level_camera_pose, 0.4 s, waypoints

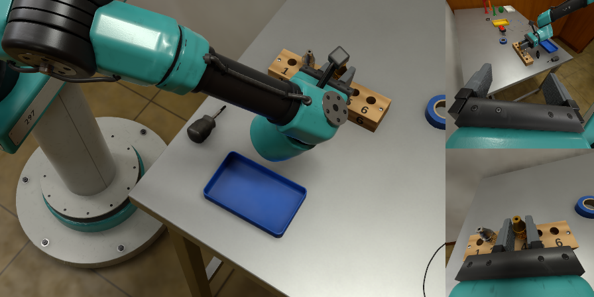R 158 813 608, 56 29 77, 81 0 -59, 23. L -2 611 952, 44 29 -85, -90 11 -43, 94. Camera 883, -5 87 50, 100 5 0
R540703402556529577581500441023 L500653488544529415410511457094

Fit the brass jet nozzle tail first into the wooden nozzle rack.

R540706402556529577581500441000
